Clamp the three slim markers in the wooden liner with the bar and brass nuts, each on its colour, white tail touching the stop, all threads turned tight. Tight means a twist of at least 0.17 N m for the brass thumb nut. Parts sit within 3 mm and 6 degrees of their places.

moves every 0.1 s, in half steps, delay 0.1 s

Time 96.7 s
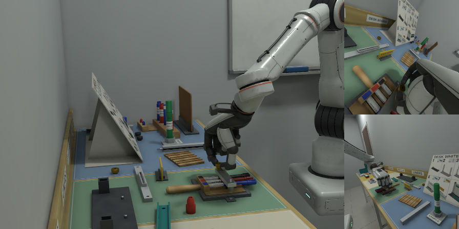C512 R530611571499600500459500591015t526541655i525590656m509563598r486559588l469558580e617503608

Rt485506500i513494500
Rt491507499i508494499
Rt498507499i501493499
Rt504508498i496492498
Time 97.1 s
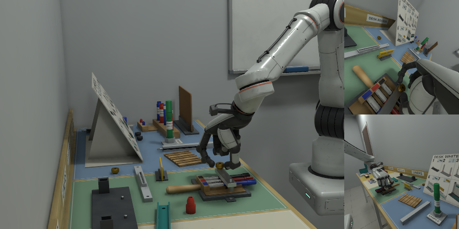C512 R530611571499600500459500591007t509546655i540585656m509563598r486559588l469558580e617503608

Rt506509498i495491497
Rt507506499i496495498
Rt507504499i496496498
Rt508504498i495496498
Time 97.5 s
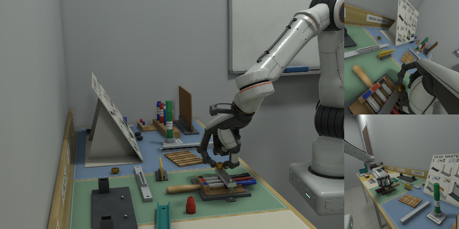C512 R531611571499600500459500591001t511550655i538580656m509563598r486559588l469558580e617503608

Rt508504497i494496497
Rt510504497i494496497
Rt511505497i494496497
Rt510506497i494495497
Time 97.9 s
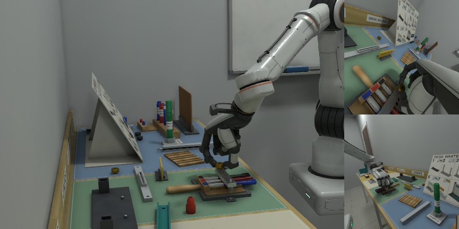C512 R530611571499600500459500591005t516547655i533583657m509563598r486559588l469558580e617503608

Rt509507497
hold
Rt503498500i499502500
Rt501496500i499505500
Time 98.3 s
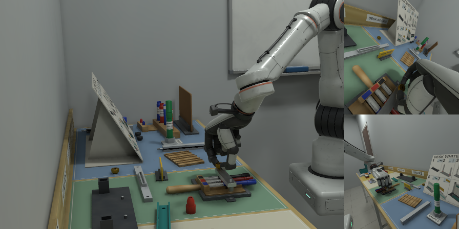C512 R531611571499600500459500591008t525545655i526585657m509563598r486559588l469558580e617503608

Rt499496500
Rt494497500i504502500
Rt488501500i511498500
Rt485505500i514495500
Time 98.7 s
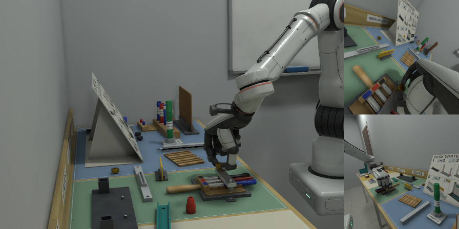C512 R530611571499600500459500591015t524541655i526590657m509563598r486559588l469558580e617503608

Rt488507499i511494499
Rt496507499i504494499
Rt503508499i498492498
Rt506509499i495491498
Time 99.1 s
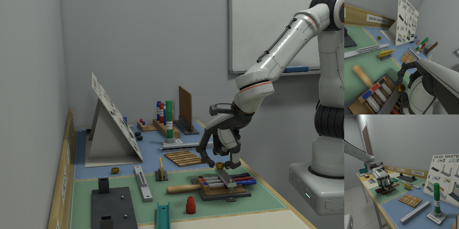C512 R530611571499600500459500591005t509547654i541584656m509563598r486559588l469558580e617503608

Rt506506499i495494498
Rt506505499
Rt507504498i495496497
Rt508504497i495496497
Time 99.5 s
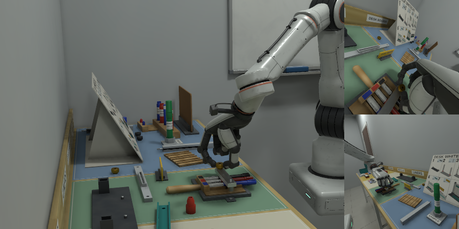C512 R531611571499600500459500591001t511550655i537580656m509563598r486559588l469558580e617503608

Rt509504497i494496497
Rt510504497i494496497
Rt510505497i494495497
Rt510506497i495494497
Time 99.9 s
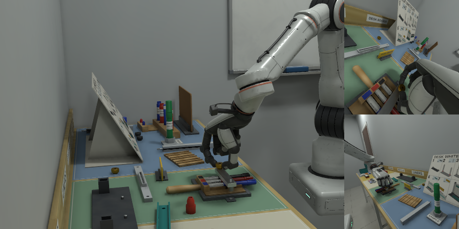C512 R530611571499600500459500591006t517546655i531584657m509563598r486559588l469558580e617503608

Rt508507497
Rt504500500i499501500
Rt502497500i500504500
Rt501496500i499505500
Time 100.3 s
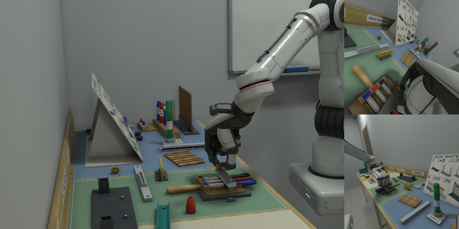C512 R530611571499600500459500591009t525544655i525585657m509563598r486559588l469558580e617503608

Rt497497500i502503500
Rt490499500i508500500
Rt485503500i513496500
Rt486506500i513494500
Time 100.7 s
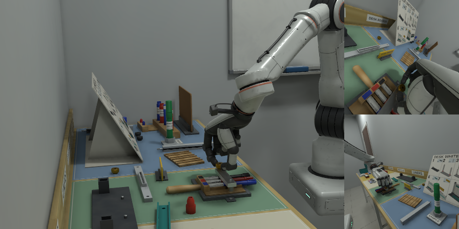C512 R530611571499600500459500591015t522540655i529590657m509563598r486559588l469558580e617503608

Rt492507499i507494499
Rt500508499i500493498
Rt505509498i495491497
Rt506508499i495492498
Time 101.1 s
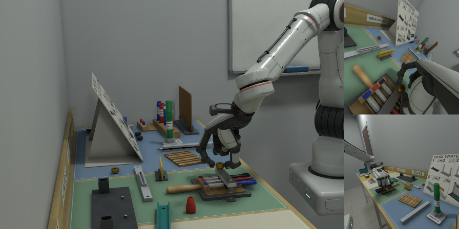C512 R530611571499600500459500591003t509548654i540582656m509563598r486559588l469558580e617503608

Rt506505499i496495498
Rt507504499i496496498
Rt508504498i495496498
Rt509504497i494497497
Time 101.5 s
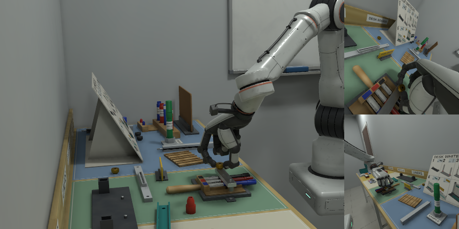C512 R531611571499600500459500591001t512549655i537580656m509563598r486559588l469558580e617503608

Rt510504497i494496497
Rt510505497i494496497
Rt510506497i495495497
Rt509507497
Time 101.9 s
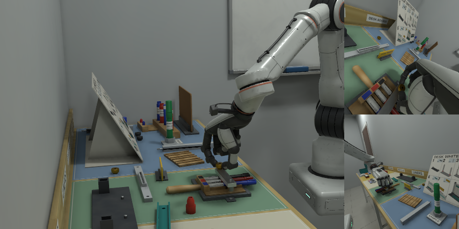C512 R531611571499600500459500591007t519545655i530584657m509563598r486559588l469558580e617503608

hold
Rt503498500i499503500
Rt501495500i498505500
Rt499495500i500505500
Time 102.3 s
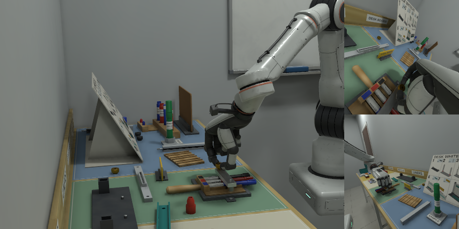C512 R531611571499600500459500591009t526544655i526586656m509563598r486559588l469558580e617503608

Rt493498500i506502500
Rt487502500i512498500
Rt485506500i514494500
Rt489507500i509493500
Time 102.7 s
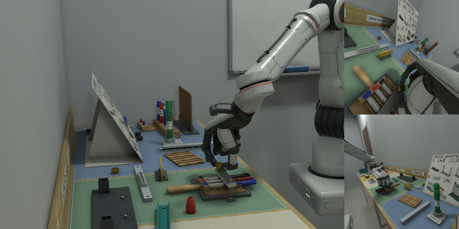C512 R530611571499600500459500591014t519541655i532590657m509563598r486559588l469558580e617503608

Rt497507499i502493499
Rt504508499i497492498
Rt506509498i495492497
Rt507506499
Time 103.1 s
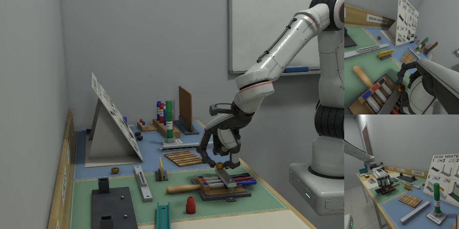C512 R531611571499600500459500591002t510549654i539580656m509563598r486559588l469558580e617503608

Ri496496498
Rt507504498i495496498
Rt508504497i494496497
Rt510504497i494496497
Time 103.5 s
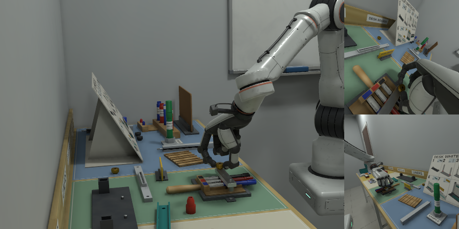C512 R531611571499600500459500591002t512549655i537581657m509563598r486559588l469558580e617503608

Rt510505497i494496497
Rt510506497i494495497
Rt509507497
Rt507507497i498494497
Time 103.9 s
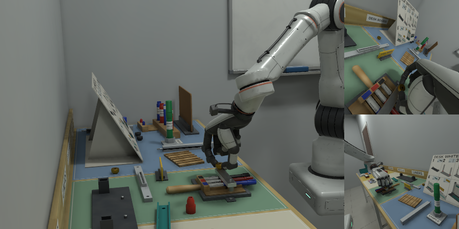C512 R531611571499600500459500591007t521545655i529584657m509563598r486559588l469558580e617503608

Rt503499500i498502500
Rt502496500i499505500
Rt501496500i499505500
Rt496497499i503503499
